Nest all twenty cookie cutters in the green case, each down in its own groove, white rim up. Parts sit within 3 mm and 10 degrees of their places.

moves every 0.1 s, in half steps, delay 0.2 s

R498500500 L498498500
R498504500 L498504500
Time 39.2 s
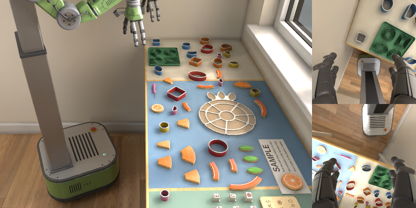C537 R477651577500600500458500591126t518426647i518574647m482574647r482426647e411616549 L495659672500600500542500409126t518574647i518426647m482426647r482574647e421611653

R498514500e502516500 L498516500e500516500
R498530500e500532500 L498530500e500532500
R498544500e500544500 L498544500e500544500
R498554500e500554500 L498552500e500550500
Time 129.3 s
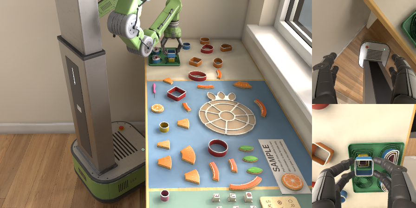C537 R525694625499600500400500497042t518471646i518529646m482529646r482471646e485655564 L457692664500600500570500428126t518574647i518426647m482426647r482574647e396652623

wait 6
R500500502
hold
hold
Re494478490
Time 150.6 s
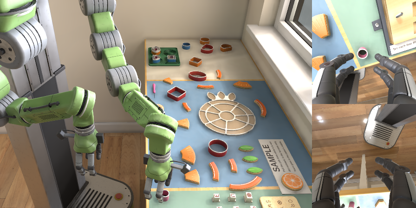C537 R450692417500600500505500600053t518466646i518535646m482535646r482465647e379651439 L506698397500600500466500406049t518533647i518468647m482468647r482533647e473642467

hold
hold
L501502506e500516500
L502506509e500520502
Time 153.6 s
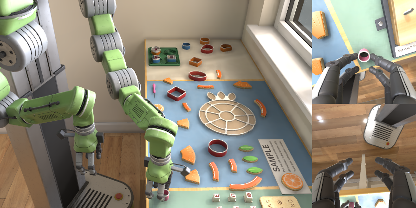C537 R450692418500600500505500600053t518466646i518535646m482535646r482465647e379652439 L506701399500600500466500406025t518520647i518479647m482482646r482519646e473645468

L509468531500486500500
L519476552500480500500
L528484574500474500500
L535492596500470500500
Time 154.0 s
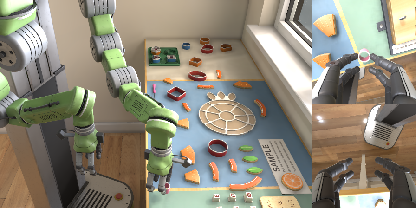C537 R450692418500600500505500600053t518466646i518535646m482535646r482465647e379652439 L508694402500600500472500404025t518521646i518480646m482482646r482520645e474646472

L540496610500470500500
L546498623502470500500
L548498632502468500500
L549500634502468500500
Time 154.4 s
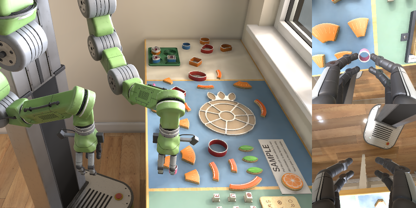C537 R450692418500600500505500600053t518466646i518535646m482535646r482465647e379652439 L516693423501600499493499400025t518521646i518480646m482482646r482520645e473651487

L551500635502470500500
L551500635502470500500
L551500635502470500500
Re500502500 L551502635504470501500e493490550
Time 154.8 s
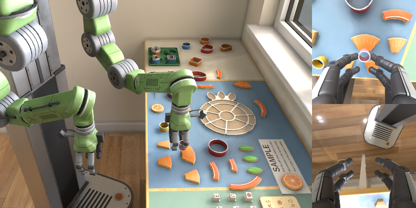C537 R450692418500600500505500600053t518466646i518535646m482535646r482465647e379652439 L526692450500600499515499401025t518521646i518480646m482482646r482520645e471654502

L551502637504470501500
L547502636502470498500
L544502637502468498500
L538500638502470498500
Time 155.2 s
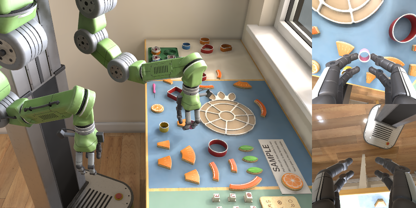C537 R450692418500600500505500600053t518466646i518535646m482535646r482465647e379653439 L536693478500600499536499407025t518521646i518480646m482482646r482520645e470653512

L531500641502470500500
L523500643502470500500
L512500642502470500500
L502500644502470498500
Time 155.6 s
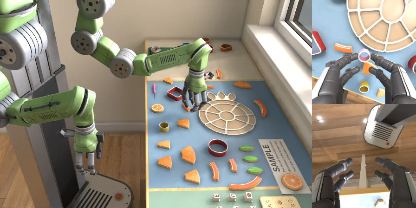C537 R450692418500600500505500600053t518466646i518535646m482535646r482465647e379653439 L544693507500600499556499417025t518521646i518480646m482482646r482520645e471652519

L494500644502470498500
L485500644504468501500
L481500643504470501500
L478500641502470500500
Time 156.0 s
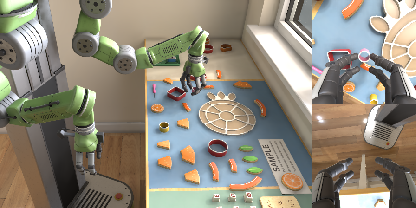C537 R450692418500600500505500600053t518466646i518535646m482535646r482465647e379653439 L544693537501600499573499431025t518521646i518480646m482482646r482520645e471652526

L476500642502470500500
L476502642502470500500
L476500642502470500500
L476500642502470500500
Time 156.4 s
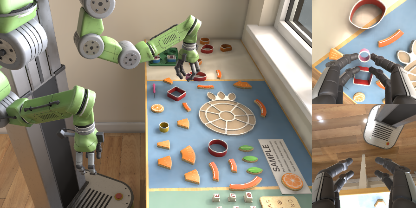C537 R450692418500600500505500600053t518466646i518535646m482535646r482465647e379653439 L539693567500600499586500449025t518521646i518480646m482482646r482520645e474650535

L473498644502470500500
L474498642502468498500
L474498640504468499500
L475498636504470501500
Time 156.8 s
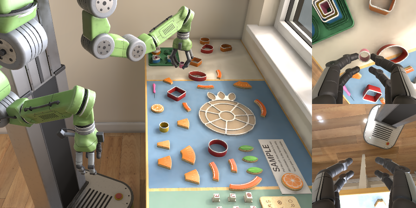C537 R450692418500600500505500600053t518466646i518535646m482535646r482465647e379653439 L534693596500600499595500469025t518521646i518480646m482482646r482520645e478647549

L477498626502470500500
L480498614502470498500
L481498600502470498500e513474569
L485496585502470498500e511476558
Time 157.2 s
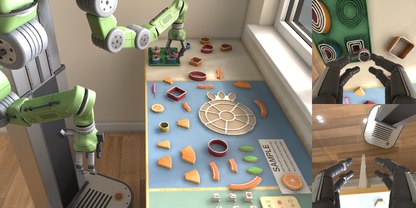C537 R450692418500600500505500600053t518466646i518535646m482535646r482465647e379653439 L529693623500600499600500491025t518521646i518480646m482482646r482520645e483641566

L486496569502468500500
L490496551504470501500
L493498537504472501500
L495502523502476498500
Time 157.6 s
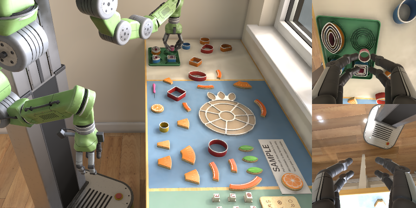C537 R450692418500600500505500600053t518466646i518535646m482535646r482465647e379653439 L526693640500600499599501513025t518521646i518480646m482482646r482520645e484635577

L497502514500482498500
L499504506500490498500
L497504503502496500500
hold
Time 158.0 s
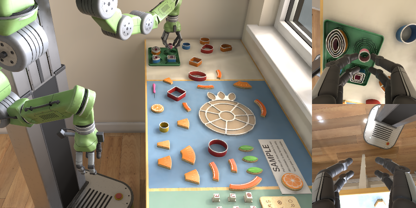C537 R450692418500600500505500600053t518466646i518535646m482535646r482465647e379653439 L526693645500600500596500529025t518521646i518480646m482482646r482520645e485634580

hold
hold
hold
hold
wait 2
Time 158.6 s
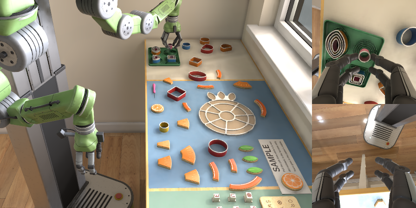C537 R450692418500600500505500600053t518466646i518535646m482535646r482465647e379653439 L526694645500600501596500529025t518521646i518480646m482482646r482520645e485634579

L499498494
hold
hold
hold
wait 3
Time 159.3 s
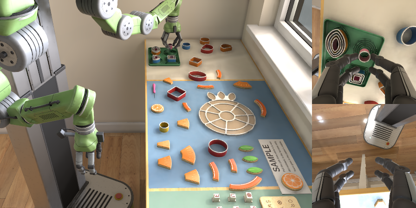C537 R450692418500600500505500600053t518466646i518535646m482535646r482465647e379653439 L526694645500600501596500529025t518521646i518480646m482482646r482520645e485634579

L500504498
L501514496
L501522496
L500524498
L500518498
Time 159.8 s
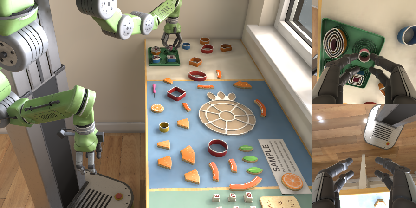C537 R450692418500600500505500600053t518466646i518535646m482535646r482465647e379653439 L526697645500600501596500529025t518521646i518480646m482482646r482520645e485635579

L498512498
L498508498
L498506500
hold
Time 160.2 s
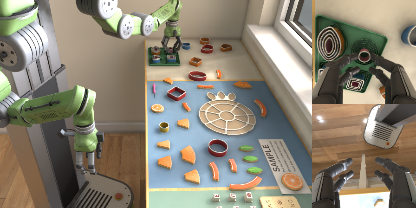C537 R450692418500600500505500600053t518466646i518535646m482535646r482465647e379653439 L526701644500600501596500529025t518521646i518480646m482482646r482520645e485636579

hold
hold
L498500498t500499500i500501500
L498502498t500499500i500501500
Lt500501500i500499500m500499500r500501500
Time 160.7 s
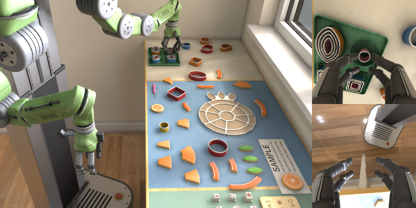C537 R450692418500600500505500600053t518466646i518535646m482535646r482465647e379653439 L526701645500600501596500529025t518521646i518480646m482482646r482520645e485636579

Lt500502500i500498500m500498500r500502500
L498496498t500503500i500497500m500497500r500503500
L498492498t500503500i500496500m500496500r500504500
L498480498t500508500i500491500m500489501r500510501
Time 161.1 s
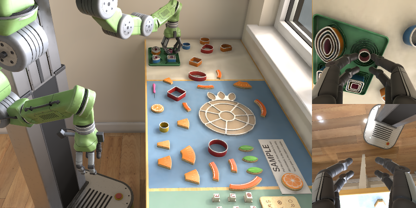C537 R450692418500600500505500600053t518466646i518535646m482535646r482465647e379653439 L526702645500600501596500529028t518523646i518478647m482481646r482521646e485636579

L500468498t500513500i500486500m500484501r500515501
L508468494500492500500t500517500i500483500m500481501r500518501
L518478484500484500500t500517500i500482500m500481500r500518500
L533484471500476500500t500511500r500512500
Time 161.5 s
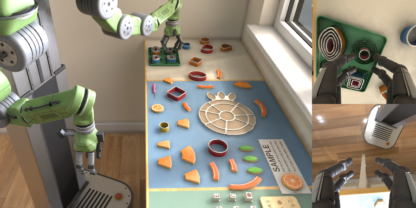C537 R450692418500600500505500600053t518466646i518535646m482535646r482465647e379653439 L526697644500600501595500530050t518534647i518468647m482469647r482533647e485635579

L546490461500468500500r500506500
L563494451498464500500
L573496443498464500500
L577496440500464500500
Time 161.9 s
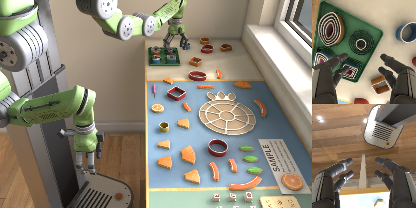C537 R450692418500600500505500600053t518466646i518535646m482535646r482465647e379653439 L534695638500600501588500548078t518547647i518453647m482453647r482547647e490636575

L575498441500464500500
L565502447500464498500
L555508455500466498500
L540512468500472498500
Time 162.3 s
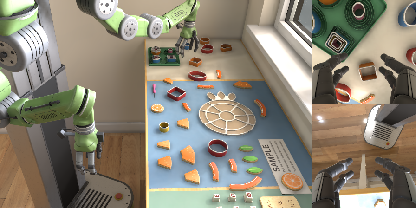C537 R450692418500600500505500600053t518466646i518535646m482535646r482465647e379653439 L551695626499600500572500569079t518547647i518453647m482453646r482547647e498635570

L525514479498480500500
L511512488498488500500
L503504495
L498500498
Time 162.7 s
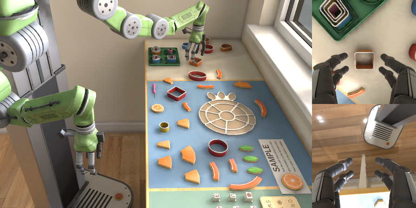C537 R450692418500600500505500600053t518466646i518535646m482535646r482465647e379653439 L559698620500600500558500581079t518547647i518452647m482453646r482547647e501634569

hold
hold
hold
L498512502t500497500i500502500m500503500r500498500
L500526502t500491500i500508500m500509500r500492500
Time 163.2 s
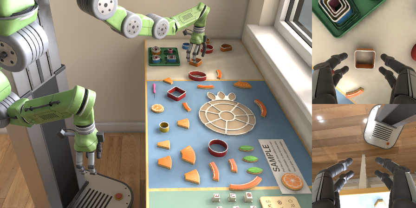C537 R450692418500600500505500600053t518466646i518535646m482535646r482465647e379653439 L559698620500600500557500582079t518547647i518452647m482453646r482547647e501634569

L500522502t500488500i500512500m500512500r500488500
L500510502t500489500i500512500m500512500r500488500
L498502500t500498500i500503500m500504500r500497500
L497498497502500498500t500497499i500505499m500505499r500495499
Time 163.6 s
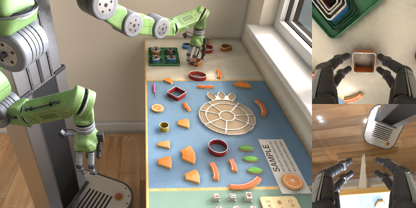C537 R450692418500600500505500600053t518466646i518535646m482535646r482465647e379653439 L559703621500600500558500582057t518536647i518463647m482464646r482537647e502634569

Lt500496499i500505499m500505499r500495499
hold
L498498500t500497500m500505500
hold
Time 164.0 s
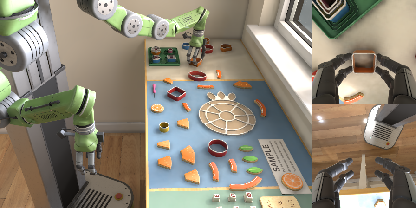C537 R450692418500600500505500600053t518466646i518535646m482535646r482465647e379653439 L559703621500600501558499582054t518534646i518465646m482466646r482535646e501635569

L498494500
L498488498
L498474498
L496462499
L485460503500494500500
L469468503500486500500
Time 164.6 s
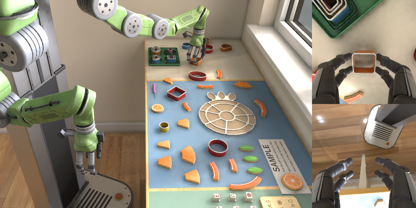C537 R450692418500600500505500600053t518466646i518535646m482535646r482465647e379653439 L559699620501600501558499582054t518534646i518465646m482466647r482535646e501635569

L443476505500476500500
L422482509498468500500
L409490510498464502500
L405494511500464502500
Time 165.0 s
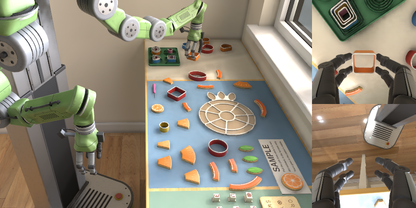C537 R450692418500600500505500600053t518466646i518535646m482535646r482465647e379653439 L551693622501600501547499588054t518534646i518465646m482466647r482535646e494640567

L415498511500466502500
L428500510500464502500
L447500506500464502500
L462500504500466502500
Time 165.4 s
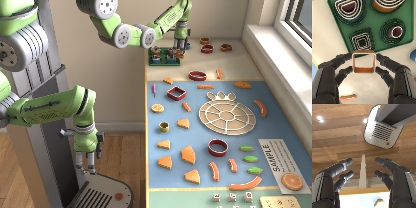C537 R450692418500600500505500600053t518466646i518535646m482535646r482465647e379653439 L533692624501600501523499597054t518534646i518465646m482466647r482535646e484647565

L475502502500472502500
L484504500500480500500
L490504500500490500500
L494504499500496500500
